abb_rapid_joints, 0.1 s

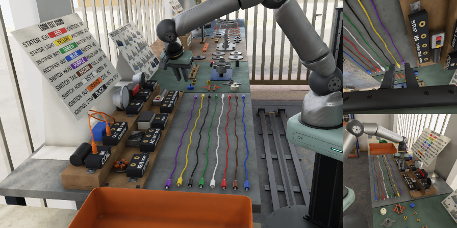R joints 31 29 -9 84 -22 82 -58, 390 -386 144, -44 -21 -87, 42 -91 0, 19. Torso joints 424. Base. Camera 1241 560 527, -59 -71 -39, -75 65 -5
MoveAbsJ [31.1,28.9,-8.8,83.6,-22.1,81.9,-58.1], vmax, fine, tool0;
g_MoveTo 19.5;
Set_torso [424.4];
Set_base [0.0,0.0,0.0];

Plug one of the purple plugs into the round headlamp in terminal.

MoveAbsJ [31.3,27.6,-10.8,91.9,-29.2,75.8,-59.7], vmax, fine, tool0;
Set_base [-0.1,-0.1,0.0];
